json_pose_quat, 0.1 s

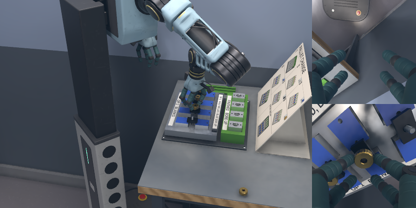R 251 -145 50, -3 13 -99, -98 -19 0, 24, tips 18 -20 132, 19 20 131, -19 18 131, -19 -19 131. L 242 182 104, 0 0 -100, -8 100 0, 52, tips 19 34 131, 19 -34 131, -19 -34 131, -19 34 131. Base. Camera -548 -1219 922, 42 72 -55, 85 -52 -3
{"right": {"position": [0.251, -0.145, 0.050], "rotation": [0.043, -0.770, 0.635, 0.053], "gripper": 0.024, "thumb": [0.018, -0.020, 0.132], "index": [0.019, 0.020, 0.131], "middle": [-0.019, 0.018, 0.131], "ring": [-0.019, -0.019, 0.131]}, "left": {"position": [0.242, 0.182, 0.104], "rotation": [0.001, 0.038, -0.999, 0.000], "gripper": 0.052, "thumb": [0.019, 0.034, 0.131], "index": [0.019, -0.034, 0.131], "middle": [-0.019, -0.034, 0.131], "ring": [-0.019, 0.034, 0.131]}, "base": [0.000, 0.000, 0.000]}

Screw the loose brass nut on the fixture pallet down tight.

{"right": {"position": [0.256, -0.145, 0.049], "rotation": [0.050, -0.670, 0.739, 0.047], "gripper": 0.019, "thumb": [0.018, -0.016, 0.131], "index": [0.019, 0.015, 0.130], "middle": [-0.019, 0.015, 0.130], "ring": [-0.019, -0.017, 0.131]}}
